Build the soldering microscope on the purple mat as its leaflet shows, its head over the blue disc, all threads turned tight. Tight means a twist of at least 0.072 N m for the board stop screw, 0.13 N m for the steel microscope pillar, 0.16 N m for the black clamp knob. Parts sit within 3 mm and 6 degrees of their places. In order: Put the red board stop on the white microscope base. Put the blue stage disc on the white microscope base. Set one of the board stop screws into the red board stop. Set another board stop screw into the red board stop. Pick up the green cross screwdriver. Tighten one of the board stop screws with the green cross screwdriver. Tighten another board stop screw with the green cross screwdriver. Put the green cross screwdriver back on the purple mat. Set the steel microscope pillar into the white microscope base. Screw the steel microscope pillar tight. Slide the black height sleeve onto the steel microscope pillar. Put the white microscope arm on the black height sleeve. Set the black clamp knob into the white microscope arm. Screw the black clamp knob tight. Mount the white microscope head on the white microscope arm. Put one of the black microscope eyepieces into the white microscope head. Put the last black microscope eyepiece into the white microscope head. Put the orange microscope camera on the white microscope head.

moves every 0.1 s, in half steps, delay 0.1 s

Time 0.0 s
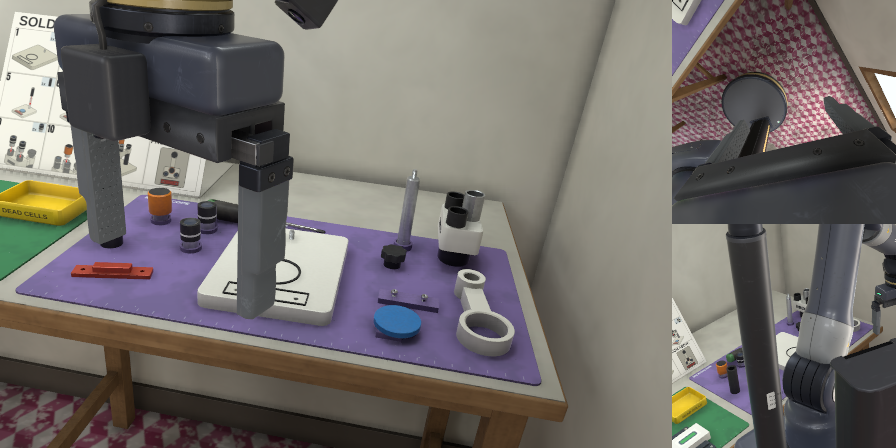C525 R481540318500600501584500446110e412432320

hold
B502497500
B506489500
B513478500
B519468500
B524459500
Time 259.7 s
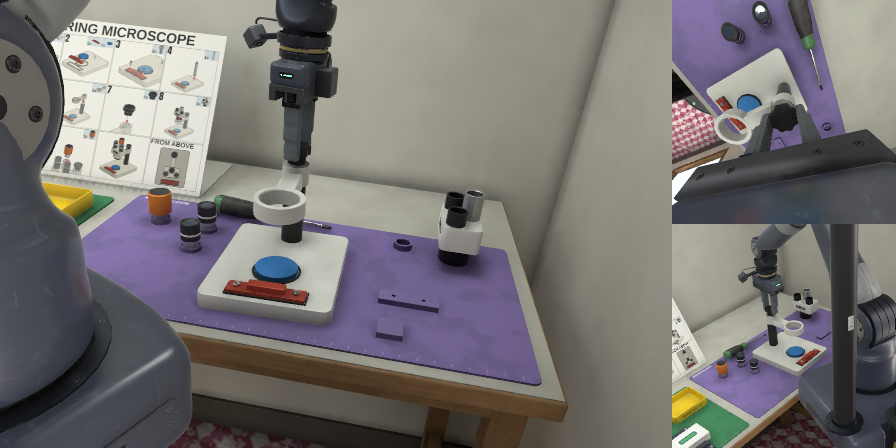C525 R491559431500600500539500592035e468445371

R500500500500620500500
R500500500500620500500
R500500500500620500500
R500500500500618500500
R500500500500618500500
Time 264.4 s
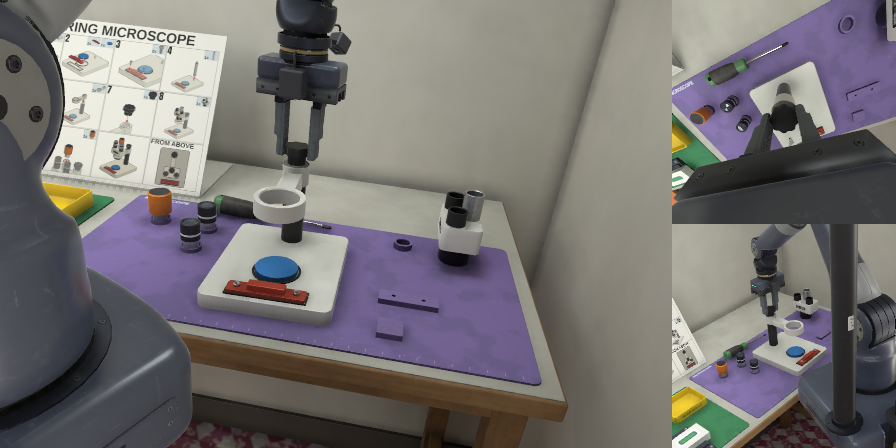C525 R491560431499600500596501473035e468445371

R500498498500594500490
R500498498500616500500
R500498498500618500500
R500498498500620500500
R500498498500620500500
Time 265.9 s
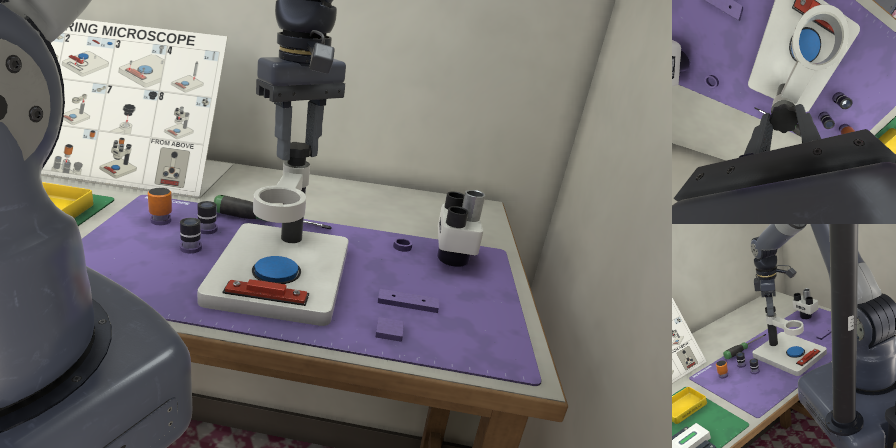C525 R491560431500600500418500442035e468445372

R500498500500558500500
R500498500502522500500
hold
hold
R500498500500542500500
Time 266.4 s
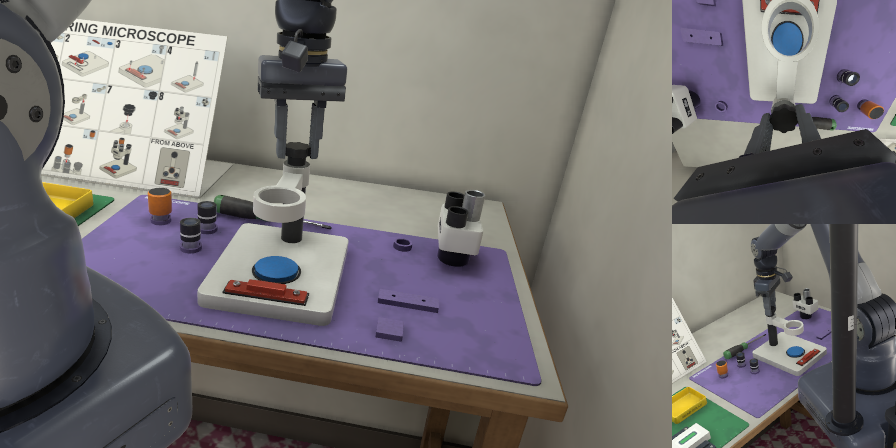C525 R491560431500600500403500477035e468445371

R500498500500578500500
R500498500500558500500
hold
hold
R500498500502506500500
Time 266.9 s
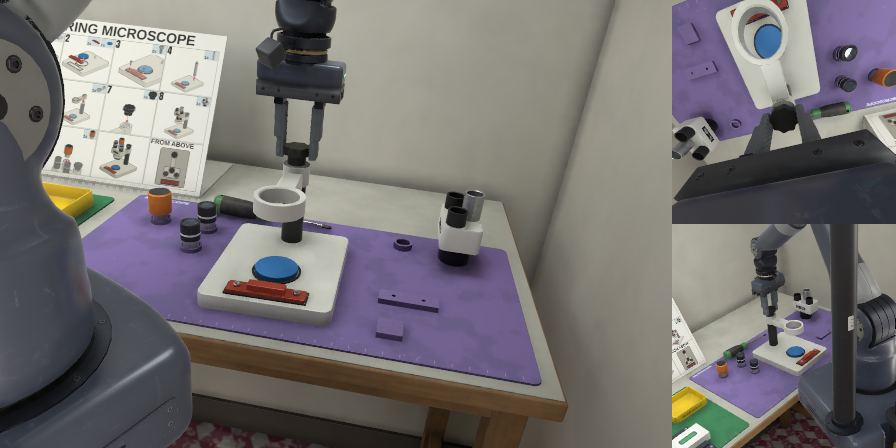C525 R491560431500600500401500512035e468445372

hold
hold
R500498500500504500511
hold
hold
hold
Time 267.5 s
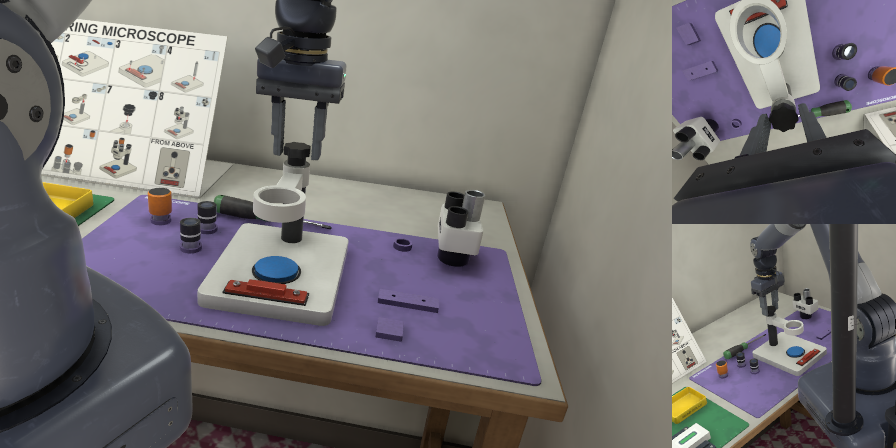C525 R491560431500600500401500513046e468445372

hold
hold
R502470498
R508442498500500500536
R534438500
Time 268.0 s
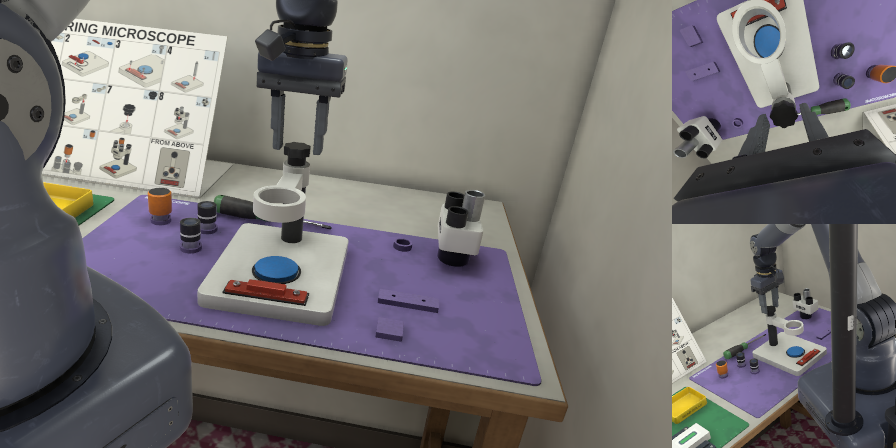C525 R491556431500600500401500514046e468444371

R566458501
R598488503
R616518505
R626532505
R626532505
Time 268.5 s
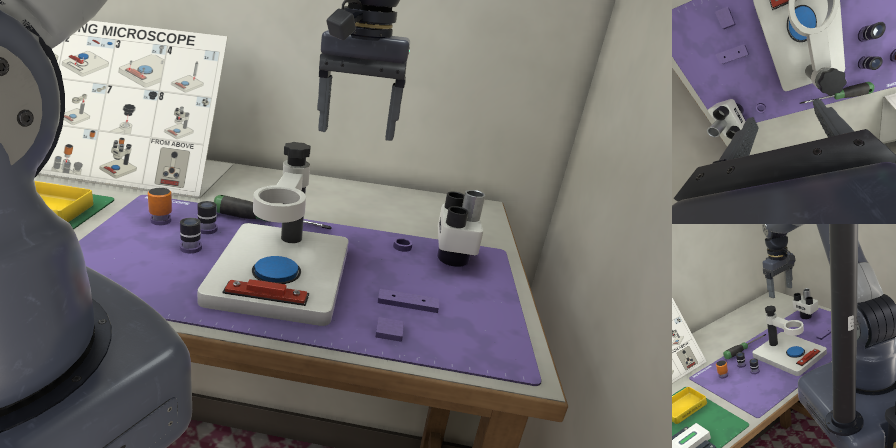C525 R514552433499600500401499514082e476447370

R626532505
R622532507
R614536505
R600542503
R568550501
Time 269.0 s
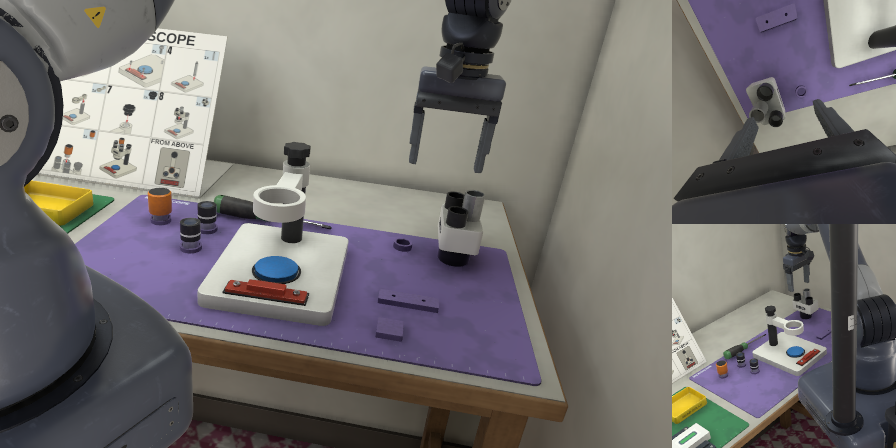C525 R547561435499600500401499514082e496464376

R534552502
R512534500
hold
hold
hold
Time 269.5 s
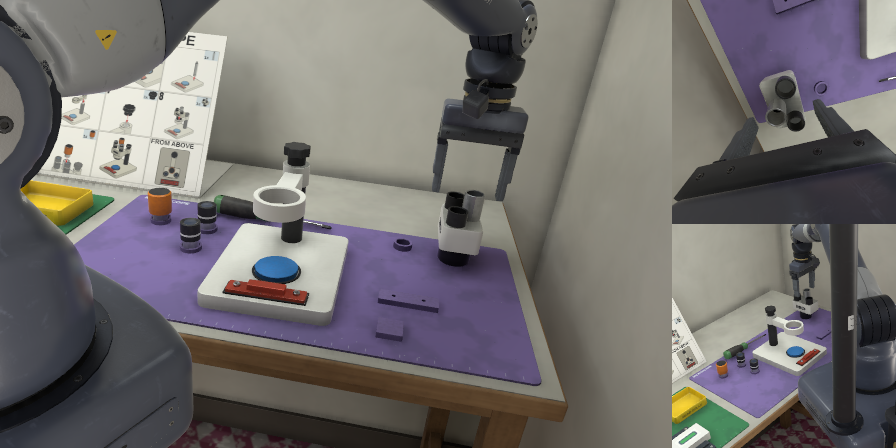C525 R554570435499600500401499514082e503475379

hold
hold
R498498500
hold
hold
R498498498
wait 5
R500520498
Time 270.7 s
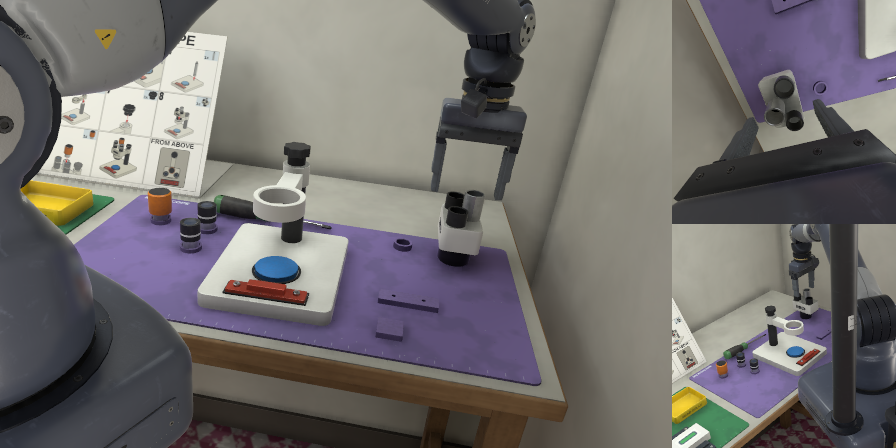C525 R554570436500600500401500514082e502475379

R500542496
R500560496
R500562498
R498554500
R498536500
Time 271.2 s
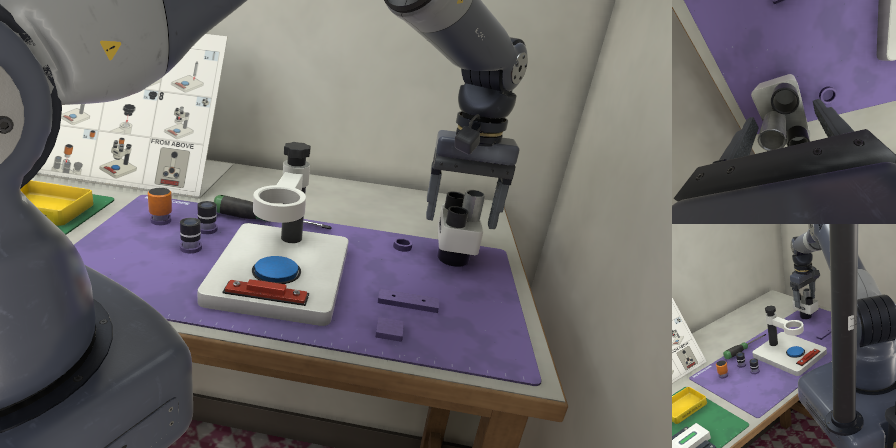C525 R554583435499600500401499514082e504481381

R498518498
R500504498
hold
R500498498500500500465
hold
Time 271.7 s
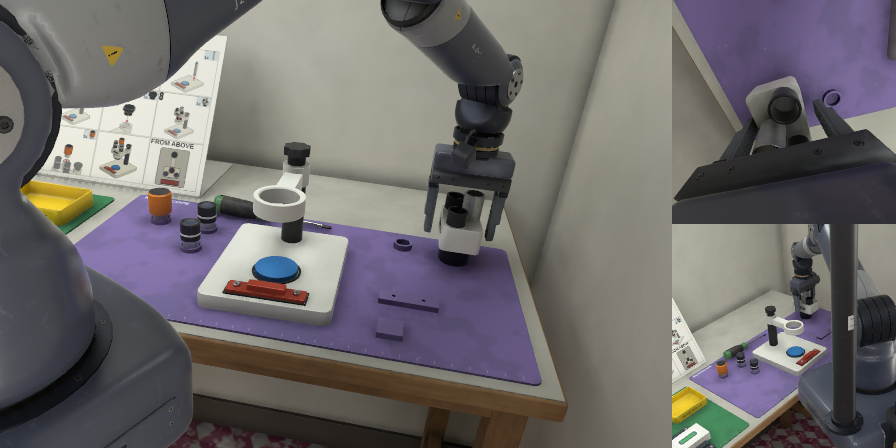C525 R554587435500600500401500514081e505483382

hold
hold
hold
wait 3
R494470498500498500500
R486442494500490500500
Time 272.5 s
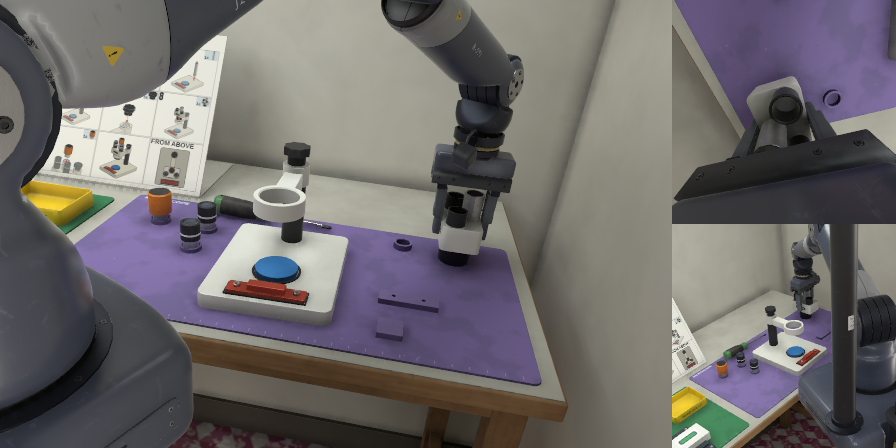C525 R554587435500600500401500514058e505484382

R460424480502470500500
R430426465502448500500
R410432457500434500500
R395436451500424500500
R391442447500420500500
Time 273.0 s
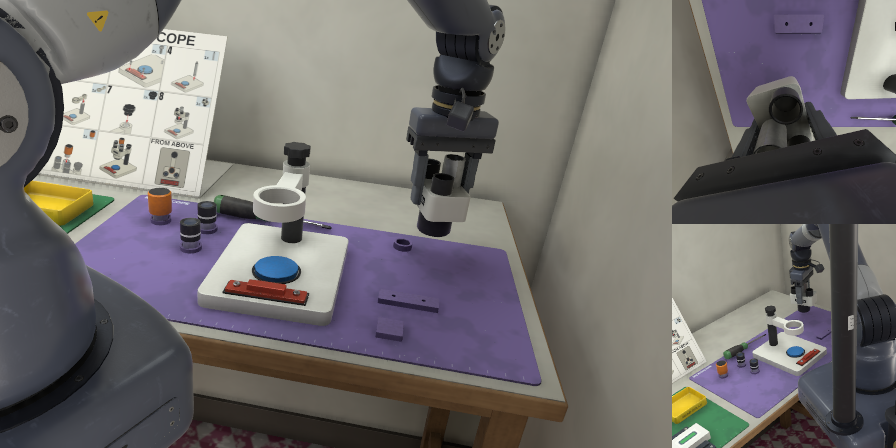C525 R540571429500600501402500479058e495463375

R391440447500420500500
R391440449498420502500
R389440449498418502500
R393442449500420500500
R399448451500424500500
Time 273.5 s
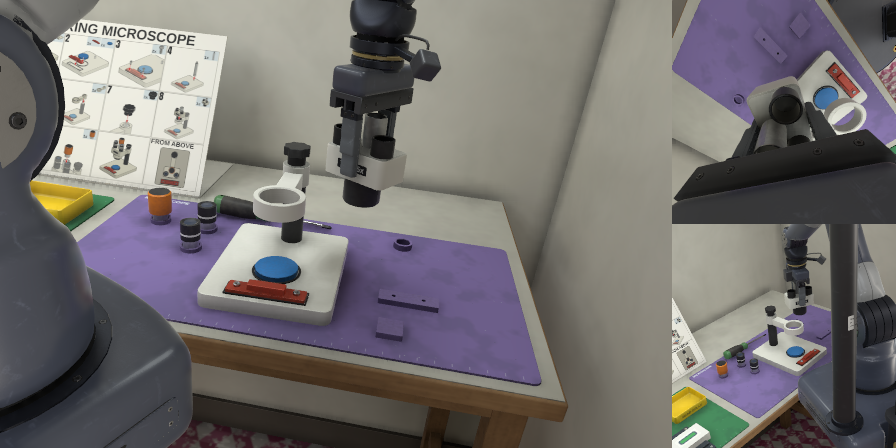C525 R511556415500600500443500418058e476441361

R420474461500440500500
R448502473500460502500
R476508486498480502500
R492500496
hold
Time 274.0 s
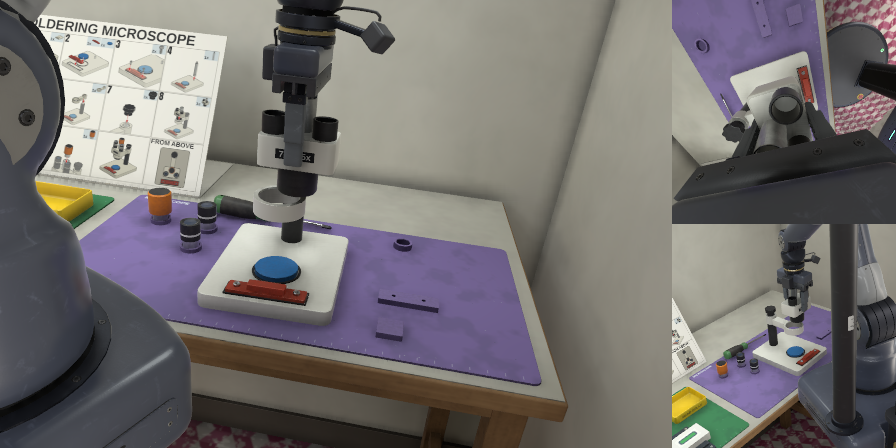C525 R492551406499600500487500401058e465433352

R500496500502500500500
R502496498
hold
hold
hold
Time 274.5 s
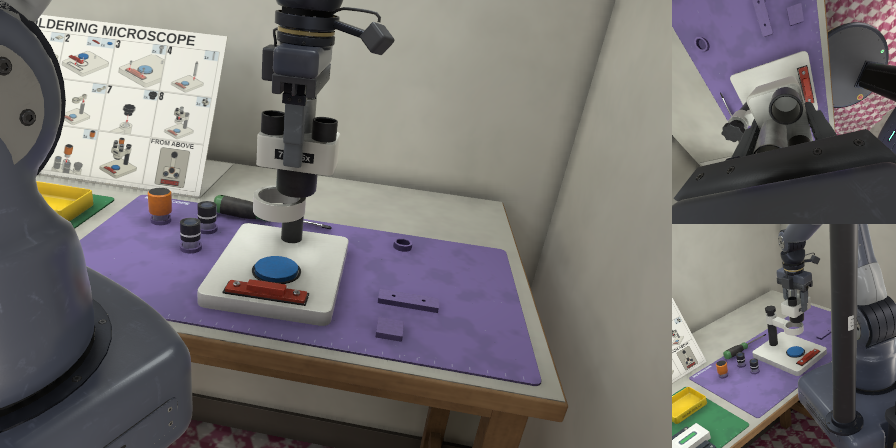C525 R492551406499600500488500401058e465433352

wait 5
R500496500
hold
hold
hold
R490496498
R480498500
R476498502
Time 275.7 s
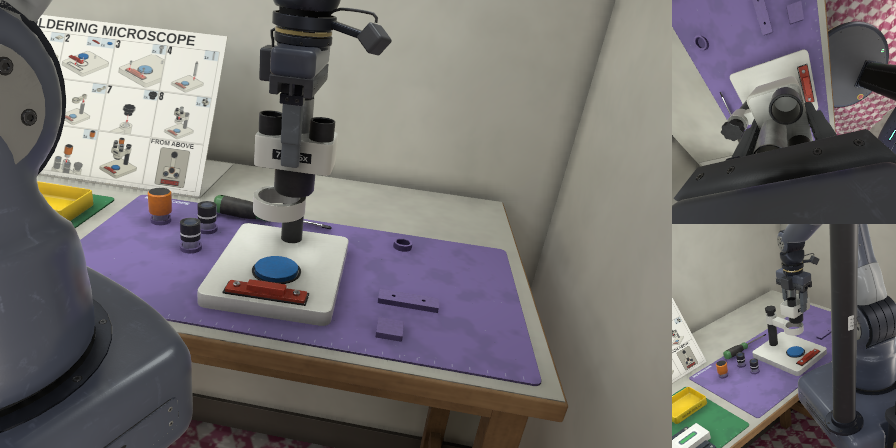C525 R491552406499600500488500401058e464433352

R478498502
R486504500
R496514500
R500524500
R502530498
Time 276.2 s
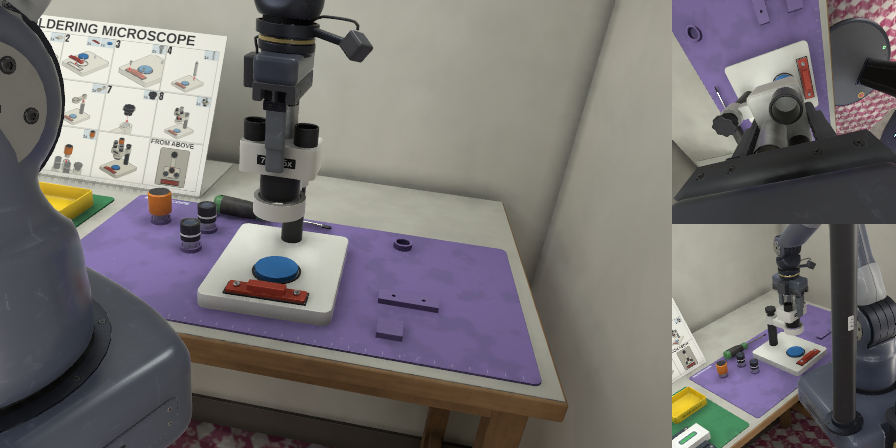C525 R487555406499600500488500401058e463434353

R502536502
R502534502
R502520502
hold
hold
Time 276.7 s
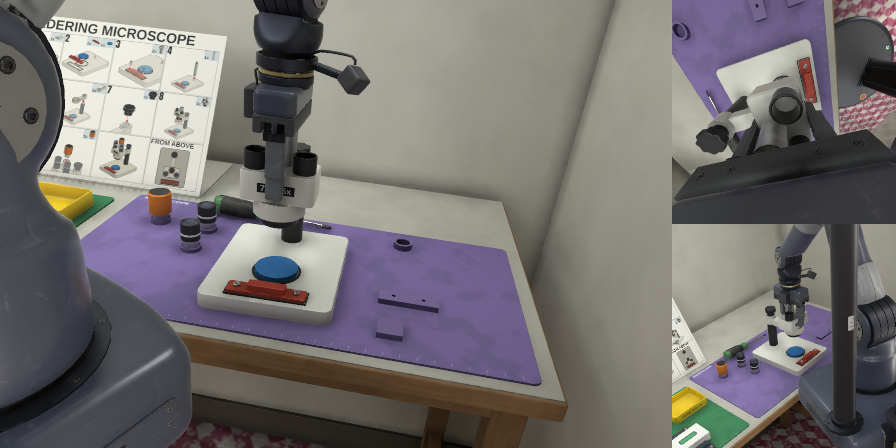C525 R487563406499600500488500401058e466437359

R500502502500500500514
hold
hold
R500498498
hold
